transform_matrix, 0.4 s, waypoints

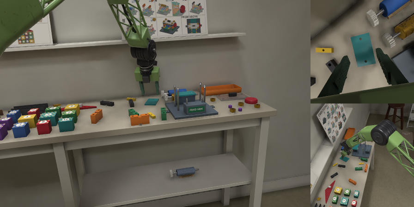R 1101 93 53, 36 8 -93, 20 -98 0, 63. Base. Camera 50 -381 382, 87 38 -32, 38 -92 -5
matrix: 0.911 0.196 0.364 1.101 0.180 -0.981 0.076 0.093 0.372 -0.003 -0.928 0.053; gripper: 0.063
base: 0.000 0.000 0.000

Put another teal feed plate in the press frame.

matrix: 0.912 0.193 0.363 1.120 0.178 -0.981 0.073 0.096 0.370 -0.002 -0.929 0.009
